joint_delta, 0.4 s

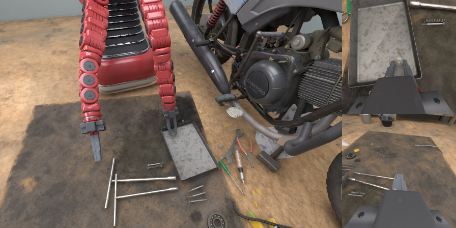R joints -54 16 30 -3 106 -4 -71, 800 -219 204, 84 -9 -53, -10 -99 0, 0. L joints -14 24 6 -12 -28 3 29, 684 136 39, 52 -3 -86, -5 -100 0, 22. Torso joints 106. Camera 1141 -82 794, -59 26 -77, 35 93 4

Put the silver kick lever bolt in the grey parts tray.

R500500500500500500500501 L518492488509499495505478
